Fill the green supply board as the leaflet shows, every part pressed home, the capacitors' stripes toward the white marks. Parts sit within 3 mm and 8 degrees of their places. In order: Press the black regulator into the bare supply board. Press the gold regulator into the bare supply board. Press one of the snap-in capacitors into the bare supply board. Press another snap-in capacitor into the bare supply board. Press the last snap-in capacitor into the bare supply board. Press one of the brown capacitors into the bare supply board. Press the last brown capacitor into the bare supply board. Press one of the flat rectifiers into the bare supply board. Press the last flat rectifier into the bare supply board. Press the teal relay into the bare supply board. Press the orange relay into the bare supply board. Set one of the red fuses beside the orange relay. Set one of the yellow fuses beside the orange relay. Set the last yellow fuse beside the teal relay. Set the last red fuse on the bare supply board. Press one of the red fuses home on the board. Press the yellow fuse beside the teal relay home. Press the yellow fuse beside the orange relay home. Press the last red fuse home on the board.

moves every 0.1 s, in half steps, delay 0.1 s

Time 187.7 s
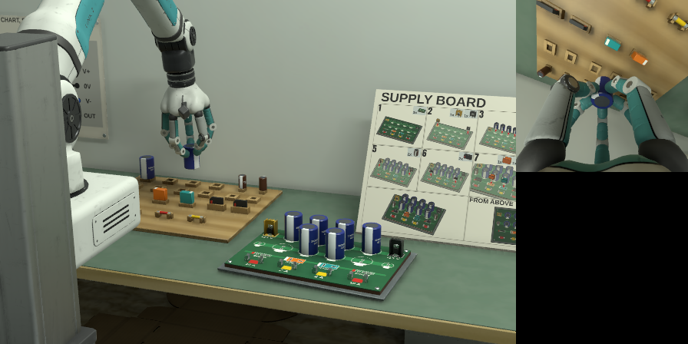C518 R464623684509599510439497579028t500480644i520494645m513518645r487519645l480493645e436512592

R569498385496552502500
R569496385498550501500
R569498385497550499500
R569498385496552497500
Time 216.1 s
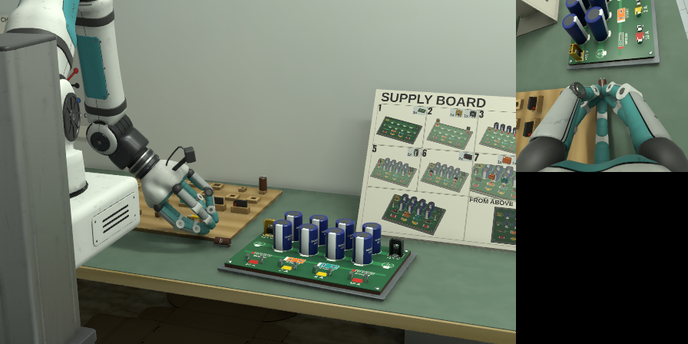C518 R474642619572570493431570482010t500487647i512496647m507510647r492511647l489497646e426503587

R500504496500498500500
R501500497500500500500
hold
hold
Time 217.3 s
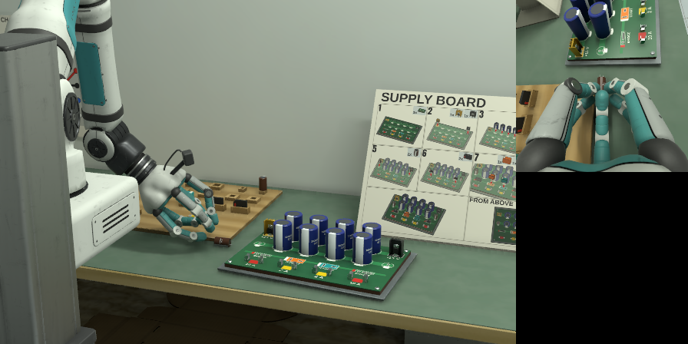C518 R473644619572569493432570477021t500482646i518494646m512516647r510486625l481494646e425505588

Rr502498491
Rr501498491
Rr501499491
Rr500499491
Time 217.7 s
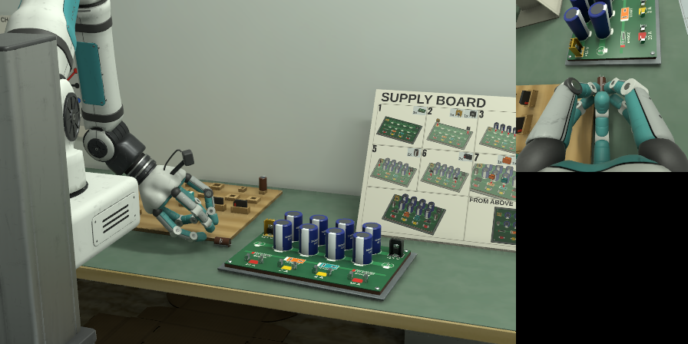C518 R473644619572569493432570477024t500482646i518494646m512516647r513483613l481494646e425505588

Rr500500492
R506500499r500500492
R511502499r500501492
R516508496r500501492
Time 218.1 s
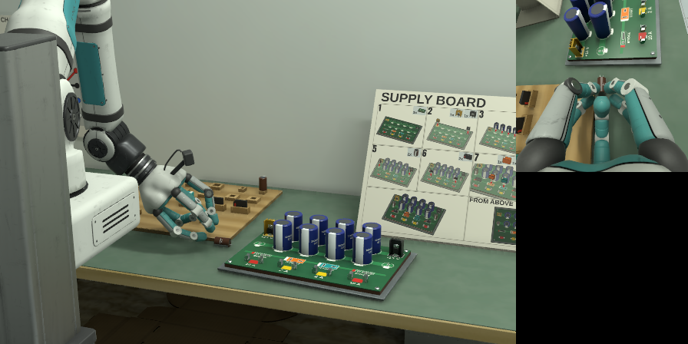C518 R474644619572569493432570477024t500482646i518494646m512516647r513482602l481494646e426505588

R519514497r499501493
R519516497
R516514496r500500498
R512510496
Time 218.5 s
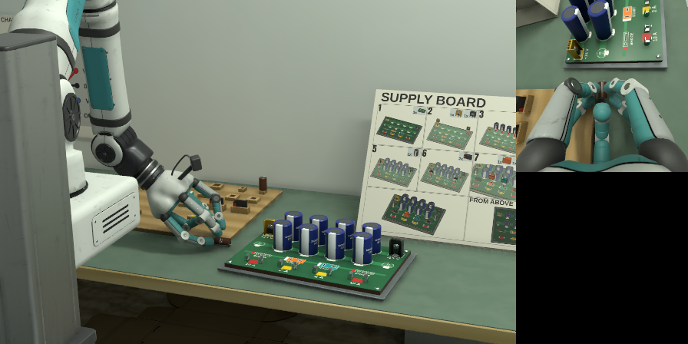C518 R477647619572569493432570477024t500482646i518494646m512516647r512483593l481494646e428507590

R509506495
hold
hold
Rl499501501
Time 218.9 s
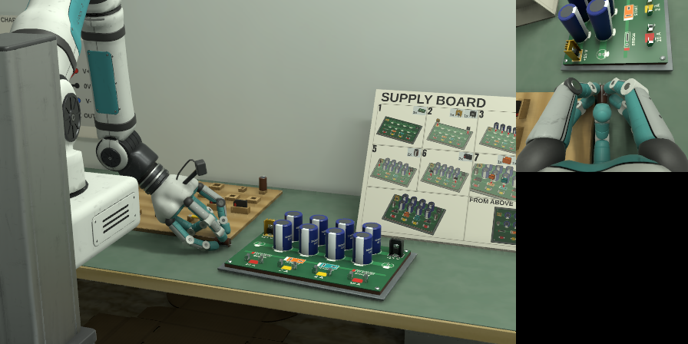C518 R479649619572569493432570477024t500482646i518494646m512516647r513483593l481493646e429509591

Rl500500501
Rm496495499l504502500
Rl510504499
Rl510505499
Rm499498500l510505499
Rm498498500
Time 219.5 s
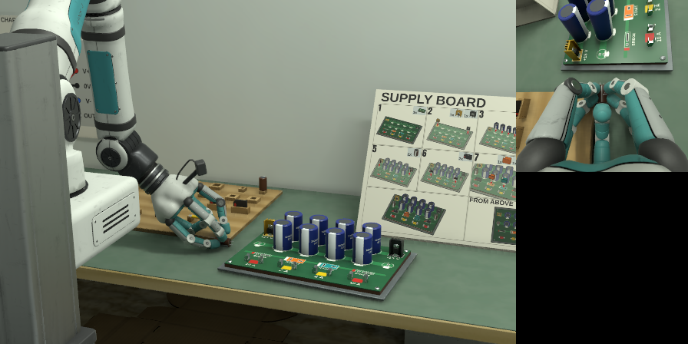C518 R479649619572569493432570477021t500482646i518494646m510513647r513483593l487496647e429509591

Rm496496499l505503497
Rm494495498l502503496
Rm492493496l495501498
Rm490492494l492501499
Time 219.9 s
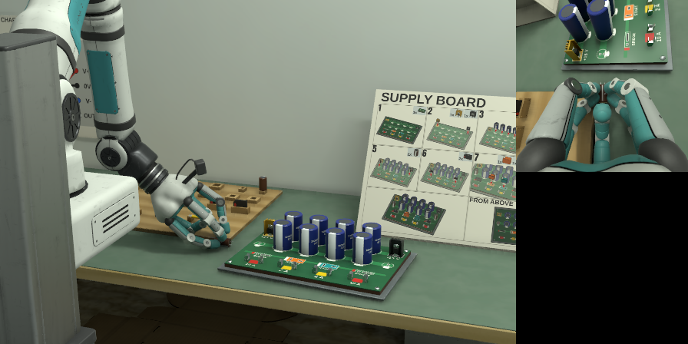C518 R479648619572569493432570477021t500482646i518494646m510512648r513483593l488495647e429509591

Rl493502498
hold
hold
hold
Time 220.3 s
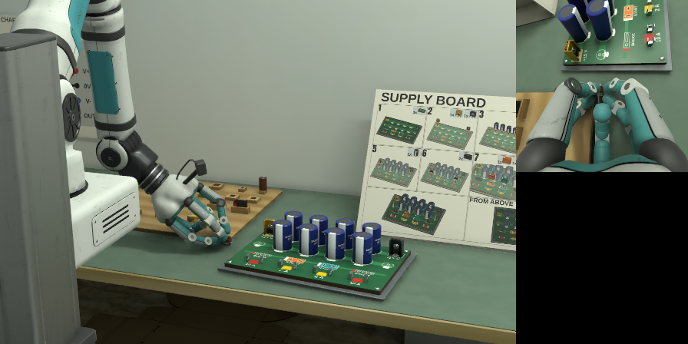C518 R479648618572569493432570477016t500482646i518494646m504508645r513483593l480494646e429509591

hold
R502494499
R502490499
R501482497
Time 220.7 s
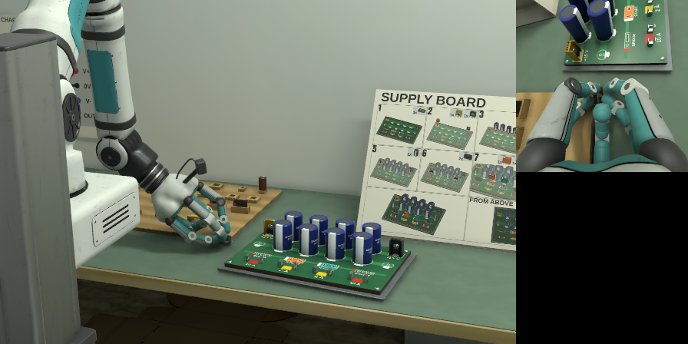C518 R479648619572569493432570477015t500482646i518494646m502507644r513483593l478496646e429508591

R501476497m511509505l512499500
R501470497m511509505l512499499
R501468497m507506504l508499501
R501470497m500501500l501500500
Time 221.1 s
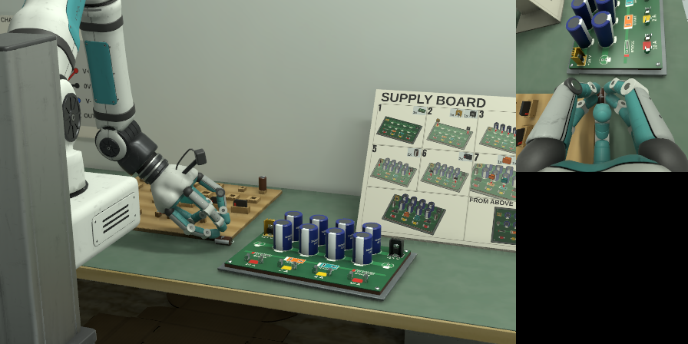C518 R479643619572569493432570477021t500482646i518494646m510512647r513483593l488495646e429505588

R501476497l498500501
R502486499
Rm499499500
hold
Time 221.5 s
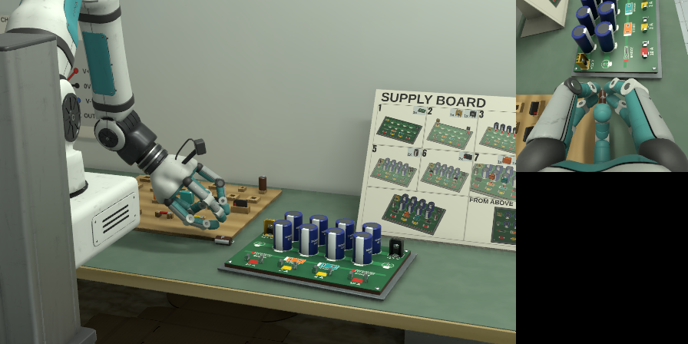C518 R479639619572569493432570477020t500482646i518494646m509512647r513483593l487495646e429501584

R501498497
Rm503504499l494498500
Rm504505499
Rm503504500
hold
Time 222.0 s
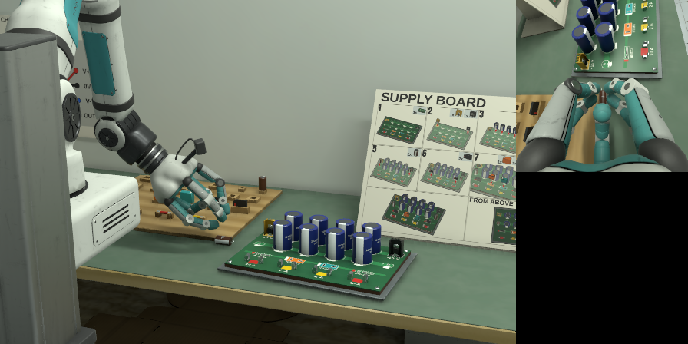C518 R479639619572569493432570477022t500482646i518494646m510514646r513483593l484494646e429501584

hold
hold
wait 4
R506508499493502504500
R512520501485504506500
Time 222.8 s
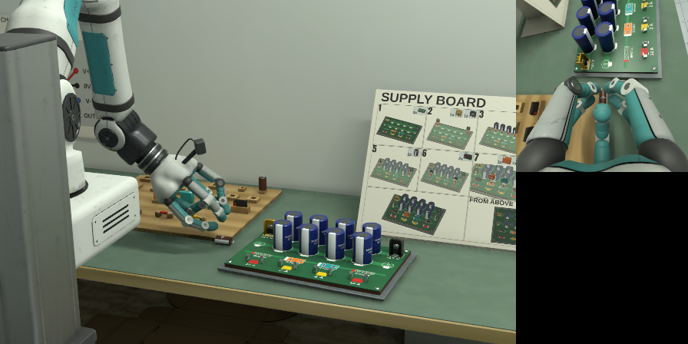C518 R479639619572569493432569477024t500482646i518494646m512516647r513483593l481493646e429501584

R514526502481504507500
R513524503483504506500
R508520498491504505500
R503518496496502502500
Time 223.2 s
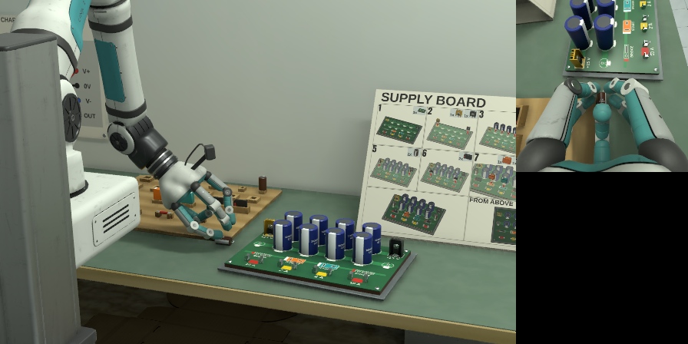C518 R481644619568570481428563471024t500482646i518494646m512516647r513483593l481493646e431507589

R501512497
R501508497
R500502496
R498500492
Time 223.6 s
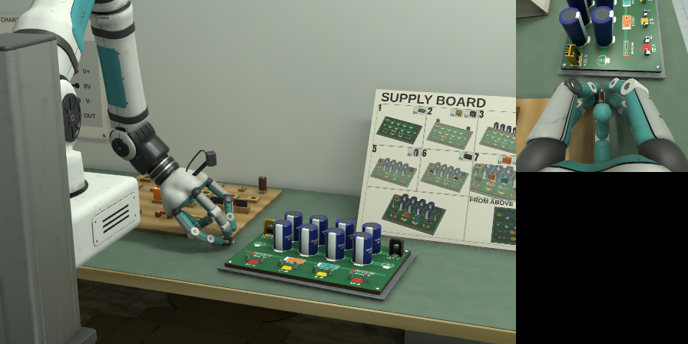C518 R482647619568570480427562471024t500482646i518494646m512516647r513483593l481493646e432509591

R497498490
R498496488
R497494486
R497496486l499501500
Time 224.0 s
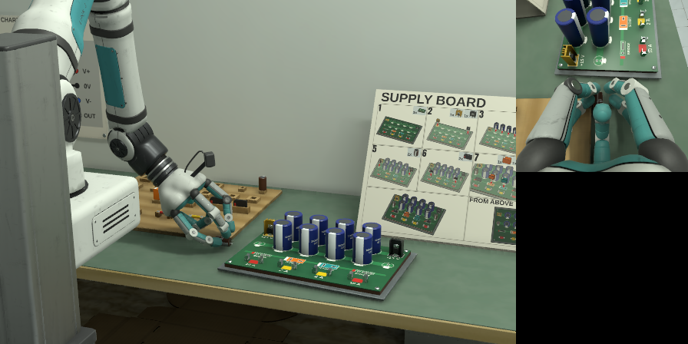C518 R481647617568570481427562471024t500482646i518494646m512516647r513483593l481493646e432509591

R494496485
R496496484
R496498484l500502501
R496498484l499503501
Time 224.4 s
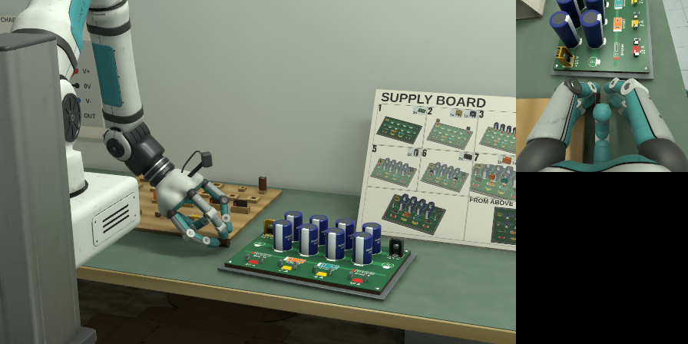C518 R480646614568570481427562471024t500482646i518494646m512516647r513483593l481493646e431507590

R495498482l498504502
R497500481l496505502
R496502484l495505502
R497502486l493504502
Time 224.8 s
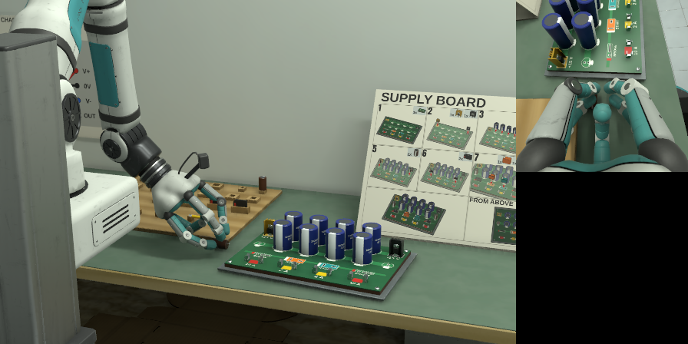C518 R478646611568570481427562471024t500482646i518494646m512516647r513483593l483495647e431506589

R498502488l490503502
R498502488l489502501
R498502492l487501501
R499502494
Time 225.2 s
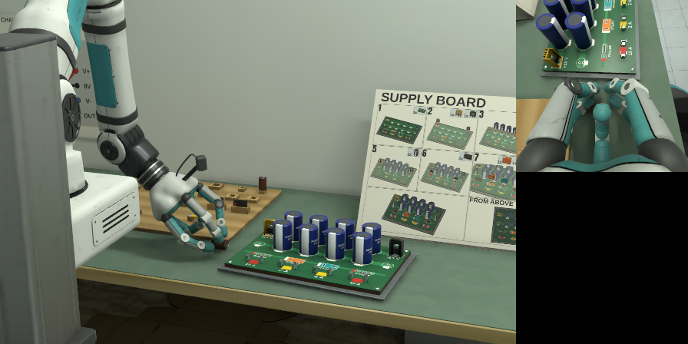C518 R478646609568570481427562471024t500482646i518494646m512516647r513483593l480494646e430505588

R500498496l491502502
R500492500l494504503
R494492510l500506503
R488492520l508507500
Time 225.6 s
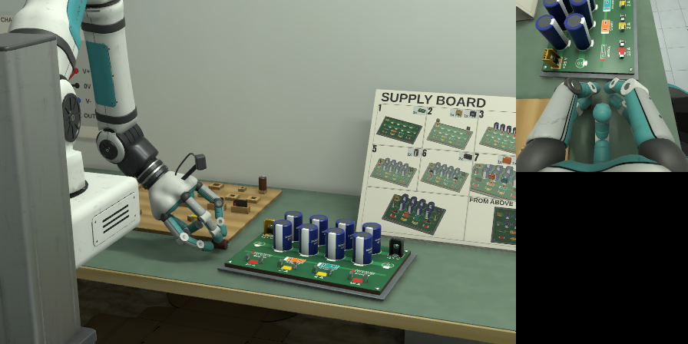C518 R477645609568570481427562471024t500482646i518494646m512516647r513483593l474493648e430505588

R486494525l511505499
R485494523l512502497
R486492525l503497498
R487492523l498496499
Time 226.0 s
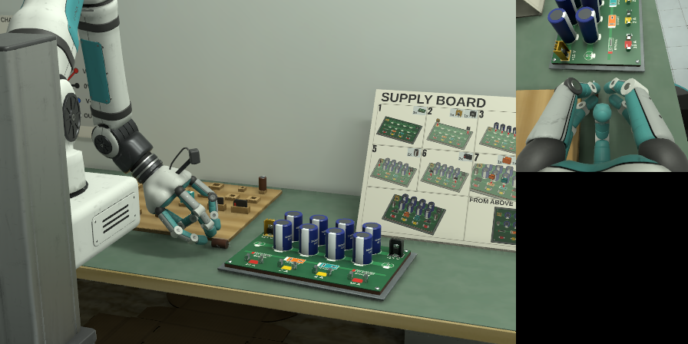C518 R474644614568571480427562471024t500482646i518494646m512516647r513483593l485498647e428505588

R493496513l495496500
hold
hold
hold
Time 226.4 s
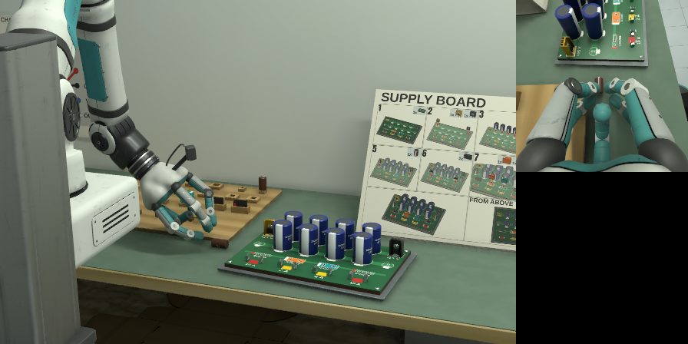C518 R472643617568570480427562471023t500482646i518494646m512516647r513483593l482494646e426506589

R511502499508494507500
R518506500512490514500
R520510494508494512500
R517514494505498504500
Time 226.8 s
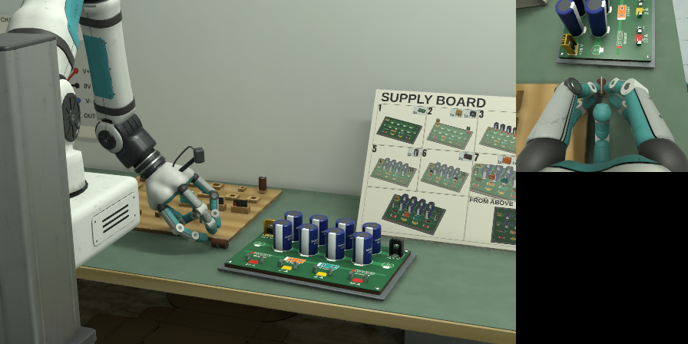C518 R475645617564575487425559471023t500482646i518494646m512516647r513483593l481494646e429504587

R513516495
R512514496
R510510497
R507504496
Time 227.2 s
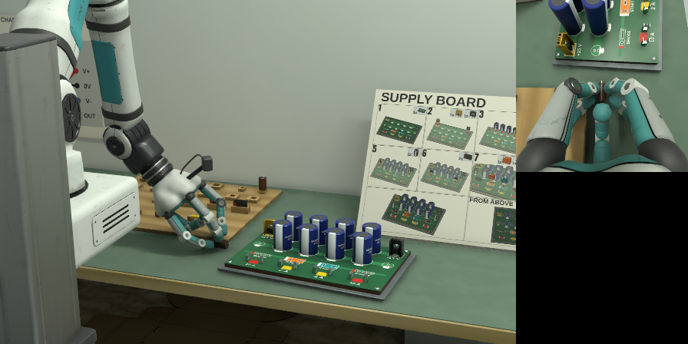C518 R477648617564576488424559471023t500482646i518494646m512516647r513483593l481494646e431505588

R504502495
hold
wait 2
Rm495494500l507502500
hold
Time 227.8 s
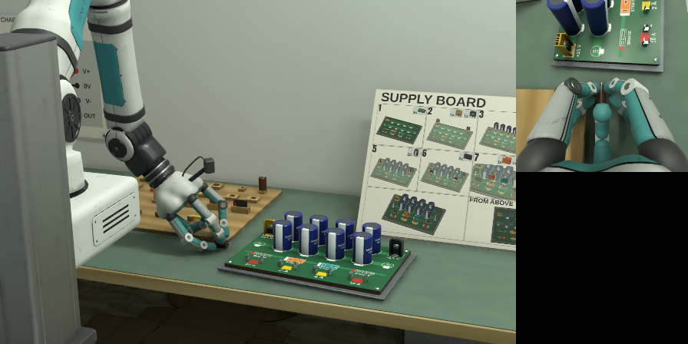C518 R478649617564576488424559471023t500482646i518494646m512516647r513483593l481494646e432506588

hold
Rm497495499l506502499
Rm495493497l509504498
Rm494491496l512505496
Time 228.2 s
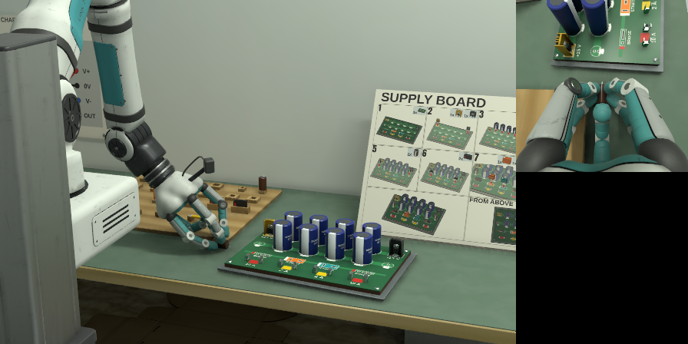C518 R478649617564576488424559471020t500482646i518494646m509512648r513483593l485495648e432506588

Rm492490494l514507494
Rm489490492l515508491
Rm486490490l514509490
hold
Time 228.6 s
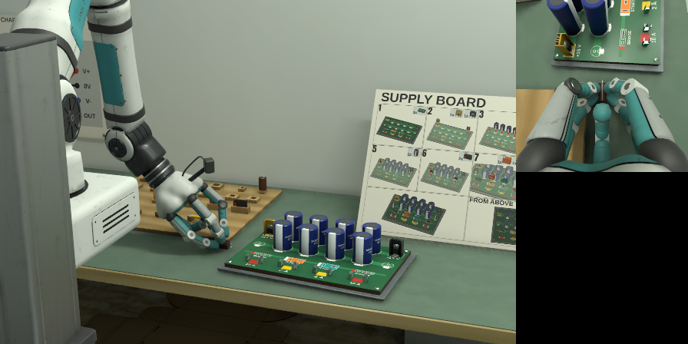C518 R478649617564576488424559471020t500482646i518494646m511510648r513483593l488495649e432506588

hold
R502494499
R500488500
R501482497
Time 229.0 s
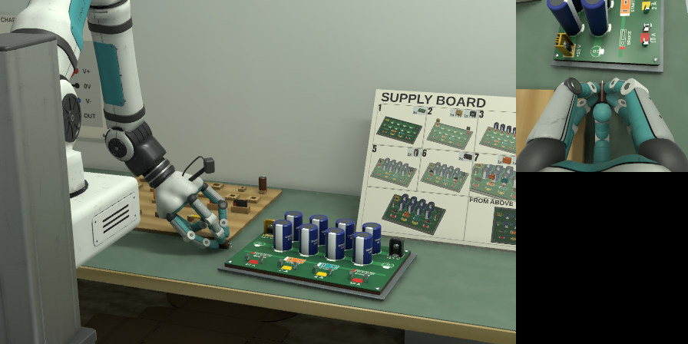C518 R478649617564576488424559471020t500482646i518494646m510510648r513483593l487495648e432506588

R501476497
R501470497
R502468499
R502470499
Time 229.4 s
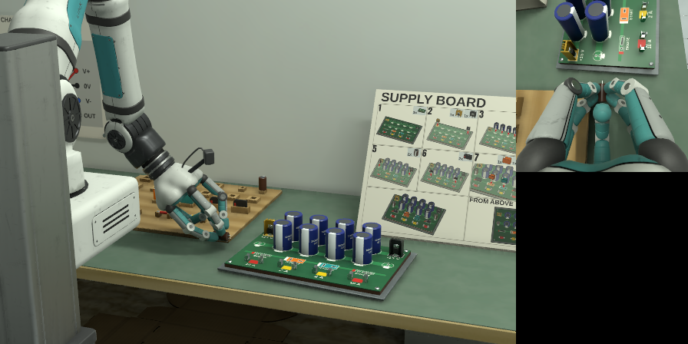C518 R478644617564576488424559471020t500482646i518494646m509510648r513483593l487495648e431502585

R501476497
R501486497
hold
hold
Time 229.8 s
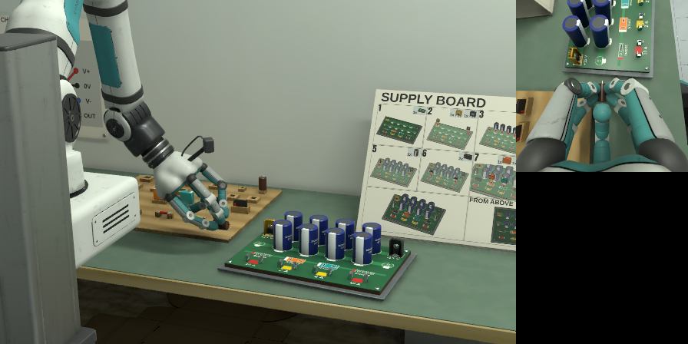C518 R478639617564576488424559471020t500482646i518494646m509510648r513483593l487495648e431499581

hold
R501486502504504498500
R500474509510512497500
R502474526522526495500
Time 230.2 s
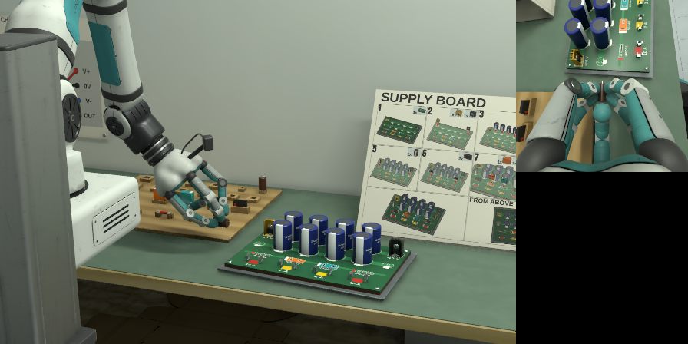C518 R478637617564576488424560474020t500482646i518494646m509510648r513483593l487495648e430499581

R503480541534542492500
R503488555545554488500
R504496561551560485500
R503498562553562484500
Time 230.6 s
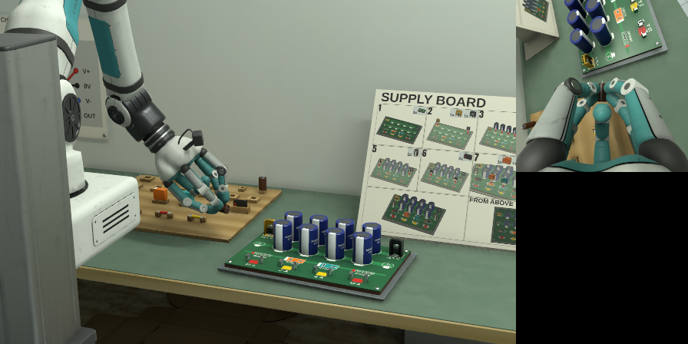C518 R478634628566574487428567518020t500482646i518494646m509510648r513483593l487495648e430499582

R503498562553560486500
R503498562555560485500
R504500561555560485500
R504500561555560485500
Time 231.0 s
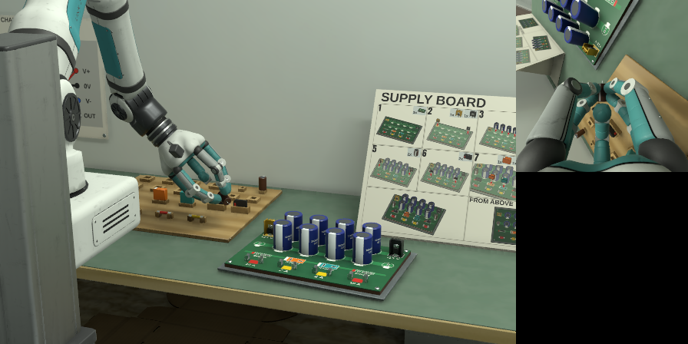C518 R479634643568572486462552577020t500482646i518494646m509510648r513483593l487495648e429508591

R504498561555558485500
R503498562557558484500
R503498562556558482500
R503500562556558482500
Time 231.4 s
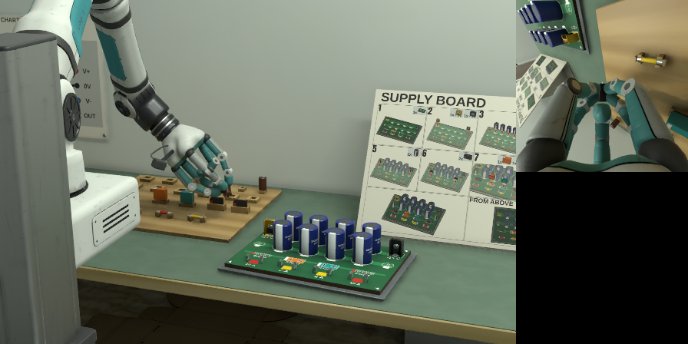C518 R480634656570570485501520598020t500482646i518494646m509510648r513483593l487495648e429514595

R504500561559556483500
R504498561559556483500
R503498559559556483500
R503500559558554481500
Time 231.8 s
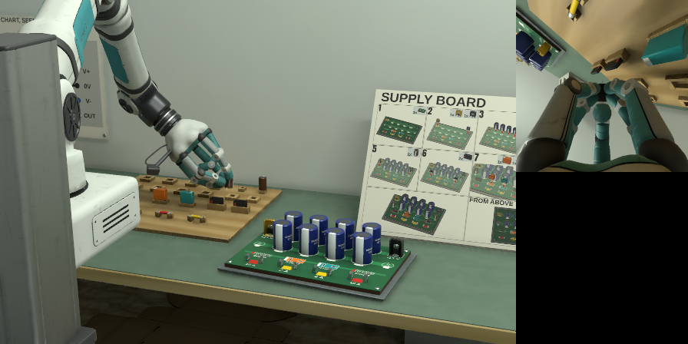C518 R480634670572567483543476587020t500482646i518494646m509510648r513483593l487495648e428524602

R504502556556550482500
R503516546545540486500
R502528530531528491500
R501526515518514495500
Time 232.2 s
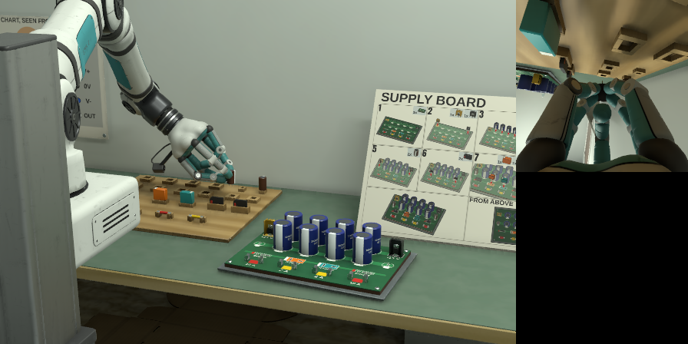C518 R481637681574565482563443553020t500482646i518494646m510510648r513483593l487495648e428536608

R500516504508504498500
R501508497
hold
hold
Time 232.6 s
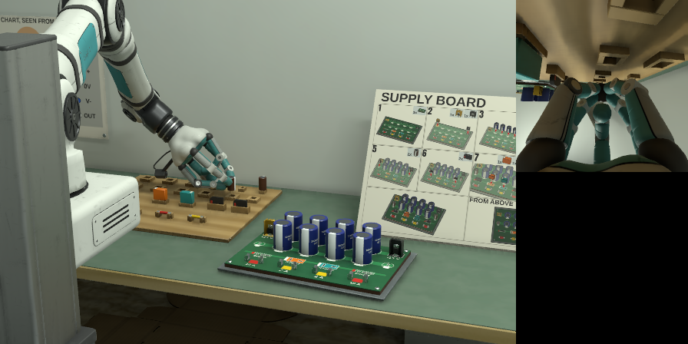C518 R481640683574565483564440547020t500482646i518494646m509510648r513483593l487495648e428541610

hold
R502498495500490500500
R501500493502480499500
R501500493503476501500
R503500492503476501500
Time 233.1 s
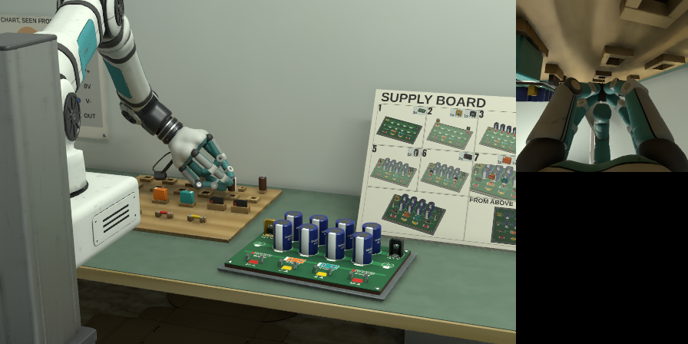C518 R481640683575565488560439552020t500482646i518494646m509510648r513483593l487495648e427538608

R503504492
R500508496500496500500
R500508500
R500506500
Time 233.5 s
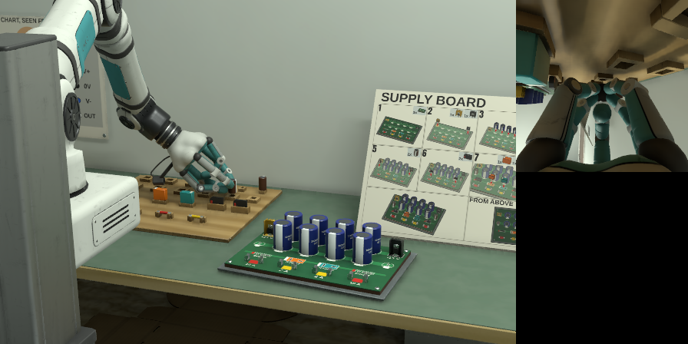C518 R481642682576565497554439558020t500482646i518494646m509510648r513483593l487495648e427534607

R501504497
R501504497
hold
hold
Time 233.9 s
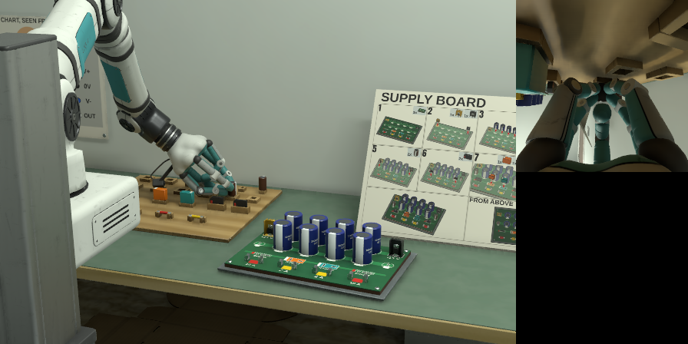C518 R481643682576565497554439558020t500482646i518494646m509510648r513483593l487495648e427535607

hold
Rm504506500l490497500
Rm506509500l489497500
Rm507509500l489496500
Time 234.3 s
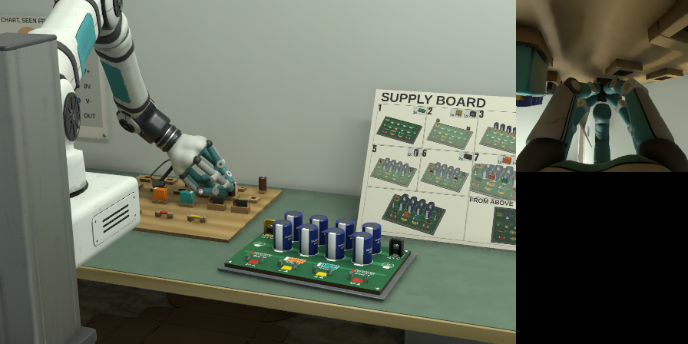C518 R481643682576565497554439558021t500482646i518494646m510512647r513483593l485494648e427535607

Rm504506500
Rm499500500l499500500
Rl502501499
Rm497497500l503502499
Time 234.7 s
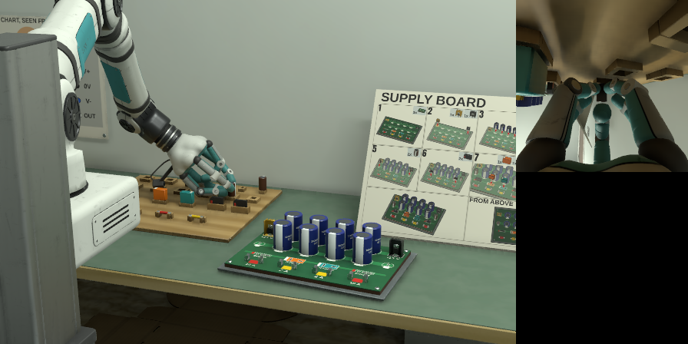C518 R481643682576565497554439558026t500482646i518494646m514518647r513483593l477491648e427535607

hold
hold
R498490496
R494482497
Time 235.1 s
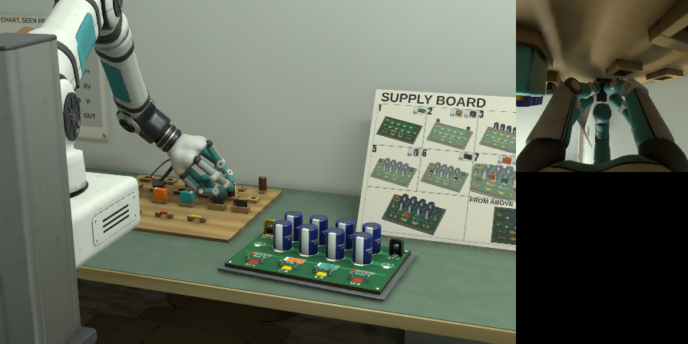C518 R481643682576565497554439558024t500482646i518494646m512516647r513483593l479493647e427535607

R489472497
R486466498
R484460499
R485460497
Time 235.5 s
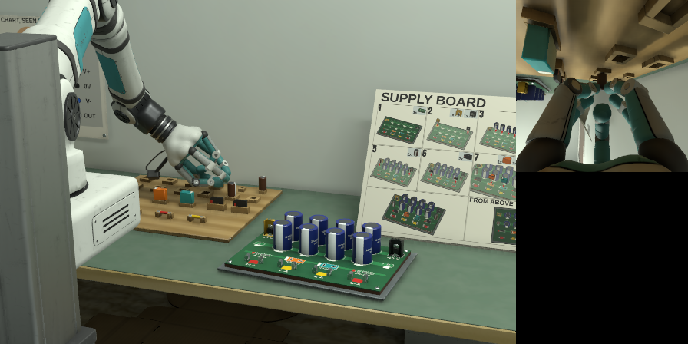C518 R478637682576565498554439558024t500482646i518494646m512516647r513483593l479493647e426531606

R487464497
R490474498
hold
hold
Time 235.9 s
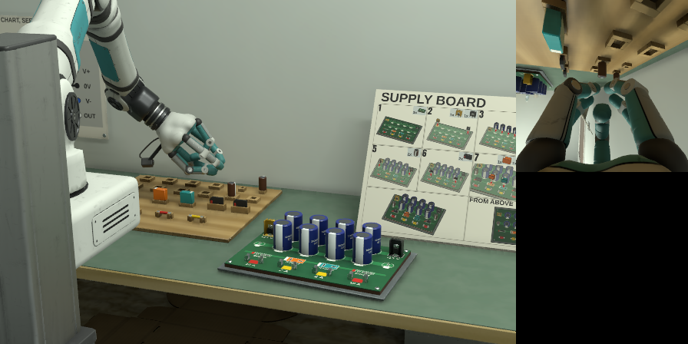C518 R475631682576565497554439558024t500482646i518494646m512516647r513483593l479493647e424527604

R501498497
hold
Rt500489501i511496501m506509500r499501511l492498500
Rt500487500i511496500r497504516
Rt500489500r494508520
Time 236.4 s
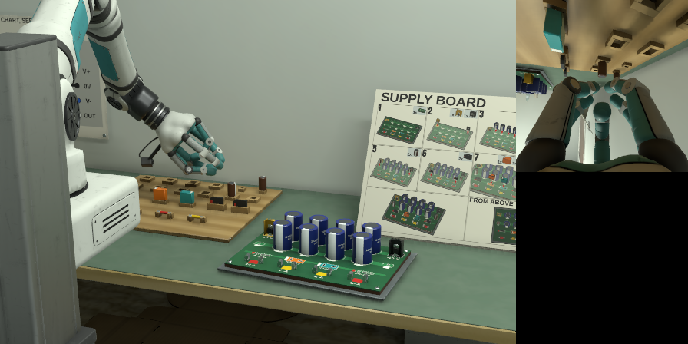C518 R475631682576565497554439558029t500477647i522493647m514519647r512483598l476492647e424526604

Rr493510520
Rr492511519
Rr491513518
Rr489514516
